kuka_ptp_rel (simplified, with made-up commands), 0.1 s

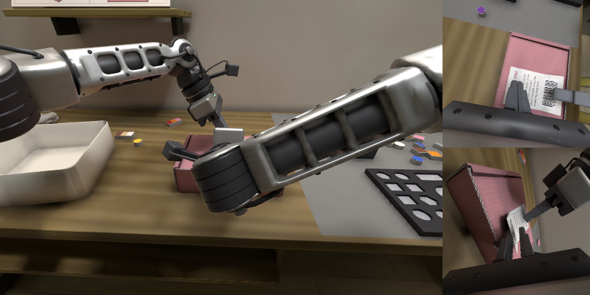R joints 114 9 -111 117 -136 87 27, 483 9 88, 89 -1 -46, 46 -1 89, 13. L joints 105 16 -102 57 -50 72 -54, 566 13 86, 0 -50 -86, -100 1 0, 0. Torso joints 234. Base. Head 3 32. Camera 129 5 329, 85 5 -53, 6 -100 0

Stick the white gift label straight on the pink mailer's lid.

R: PTP_REL {A1 1.05, A2 -0.28, A3 0.88, A4 2.02, A5 1.78, A6 1.47, A7 1.14}
R: GRIP(19.8)
L: PTP_REL {A1 0.02, A2 0.00, A3 0.04, A4 -0.08, A5 0.03, A6 0.10, A7 -0.04}
L: GRIP(5.0)
